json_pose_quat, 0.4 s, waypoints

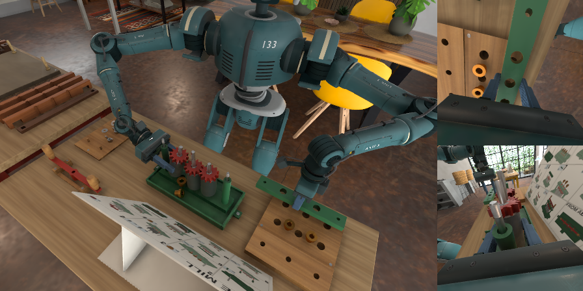R 446 -97 901, 16 96 -23, 99 -16 4, 47. L 400 285 873, 2 0 -100, -99 17 -2, 40. Base. Camera 846 181 1475, -66 -24 -72, -38 92 5
{"right": {"position": [0.446, -0.097, 0.901], "rotation": [0.389, -0.589, -0.520, -0.481], "gripper": 0.047}, "left": {"position": [0.400, 0.285, 0.873], "rotation": [0.007, -0.645, 0.764, -0.005], "gripper": 0.040}, "base": [0.000, 0.000, 0.000]}

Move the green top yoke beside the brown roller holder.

{"right": {"rotation": [0.389, -0.588, -0.519, -0.484], "gripper": 0.037}, "left": {"position": [0.406, 0.317, 0.853], "rotation": [0.013, -0.645, 0.764, -0.002], "gripper": 0.030}}
